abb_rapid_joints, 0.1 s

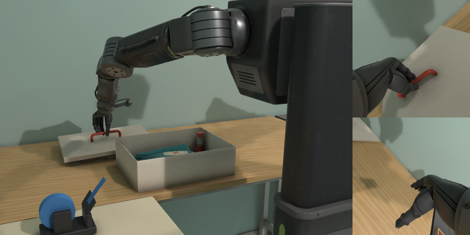R joints 93 74 -103 123 57 -54 51, 490 -270 241, 0 0 -100, 99 17 0, 81, tips 12 -11 103, 17 85 105, 3 89 105, -11 91 102, -23 88 86. L joints 77 33 -115 46 83 -24 32, 687 325 71, 0 1 -100, -100 -4 -1, 3, tips 13 -27 105, 19 -42 105, 3 -45 104, -10 -47 102, -23 -39 91. Torso joints 787. Base. Camera -706 629 492, 89 -38 -25, -40 -92 0
T_ROB_R: MoveAbsJ [92.8,73.9,-102.7,122.7,57.0,-54.2,50.7], vmax, fine, tool0;
T_ROB_R: g_MoveTo 80.6;
T_ROB_R: Set_thumb [12.4,-10.7,103.1];
T_ROB_R: Set_index [17.4,85.4,105.4];
T_ROB_R: Set_middle [2.9,89.5,105.5];
T_ROB_R: Set_ring [-10.7,90.5,102.4];
T_ROB_R: Set_little [-23.3,88.0,85.6];
T_ROB_L: MoveAbsJ [76.8,33.1,-115.4,46.5,83.0,-24.0,31.6], vmax, fine, tool0;
T_ROB_L: g_MoveTo 3.2;
T_ROB_L: Set_thumb [12.9,-27.3,104.8];
T_ROB_L: Set_index [19.3,-41.8,105.4];
T_ROB_L: Set_middle [3.0,-44.6,104.4];
T_ROB_L: Set_ring [-9.9,-46.6,101.6];
T_ROB_L: Set_little [-23.2,-39.4,91.2];
Set_torso [786.8];
Set_base [0.0,0.0,0.0];

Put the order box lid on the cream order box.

T_ROB_R: Set_thumb [13.2,-10.4,103.1];
T_ROB_R: Set_index [17.6,89.0,103.7];
T_ROB_R: Set_middle [3.0,89.7,105.4];
T_ROB_R: Set_ring [-10.6,90.5,102.4];
T_ROB_R: Set_little [-23.2,88.2,85.7];
T_ROB_L: MoveAbsJ [80.2,33.6,-119.5,49.4,82.0,-24.6,35.2], vmax, fine, tool0;
T_ROB_L: g_MoveTo 0.0;
T_ROB_L: Set_thumb [14.6,-43.9,98.8];
T_ROB_L: Set_index [16.6,-33.0,101.7];
T_ROB_L: Set_middle [3.2,-41.8,103.2];
T_ROB_L: Set_ring [-10.2,-45.6,101.3];
T_ROB_L: Set_little [-23.4,-39.5,91.9];
Set_base [-0.1,0.0,0.0];
